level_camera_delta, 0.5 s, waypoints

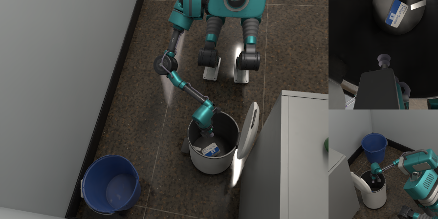R 69 1232 469, 25 96 -10, -86 27 44, 40. Camera 1546, -12 89 45, 99 13 0

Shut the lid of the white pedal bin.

R557367481483500441500
